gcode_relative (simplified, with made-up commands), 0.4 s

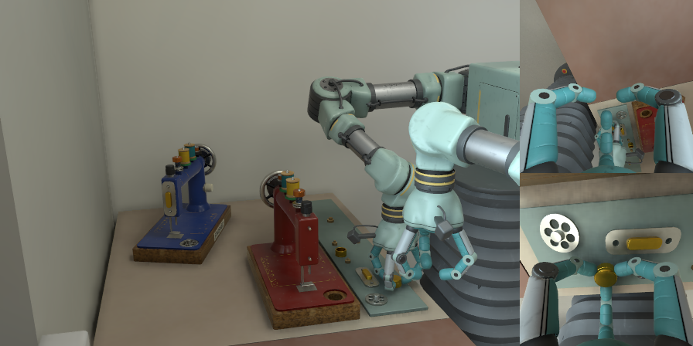R 323 40 14, 0 0 -100, -51 -86 0, 28, tips 0 -23 132, 19 10 132, -19 11 133. L 359 302 167, 0 0 -100, 95 30 0, 33, tips 0 24 133, 21 -12 132, -21 -12 132. Base. Camera 711 1112 600, -10 -95 -29, -99 11 -3

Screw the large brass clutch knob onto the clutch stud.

T1 G91 G1 X14.9 Y-47.3 Z48.2 A12.6 B-0.6 C6.7 S11.4
T1 M100 (thumb) 0.0 5.2 -2.3
T1 M100 (index) -5.7 -2.7 -4.1
T1 M100 (middle) 5.6 -3.8 -4.1
T2 G91 G1 X0.0 Y0.4 Z-0.1 A0.0 B0.0 C0.0 S33.2
